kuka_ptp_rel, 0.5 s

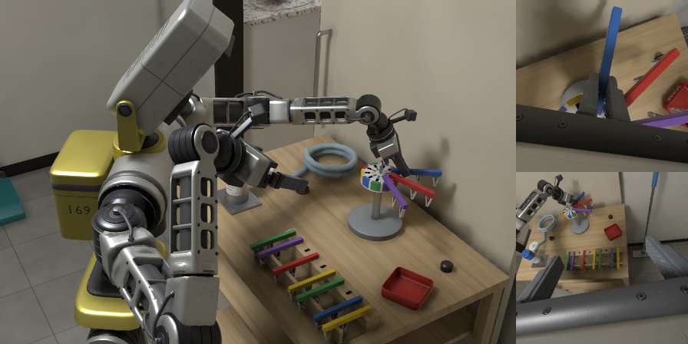R joints 89 59 -22 132 -74 90 37, 320 -152 546, 58 60 -55, 70 -72 -5, 110. L joints 56 48 -43 66 -123 66 9, 628 420 182, 53 1 -85, 2 -100 0, 11. Torso joints 480. Base. Camera 368 -1201 1236, -6 83 -55, 100 8 1

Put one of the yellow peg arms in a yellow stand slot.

L: PTP_REL {A1 0.44, A2 0.13, A3 0.03, A4 0.27, A5 0.09, A6 0.60, A7 0.08}
L: GRIP(20.7)
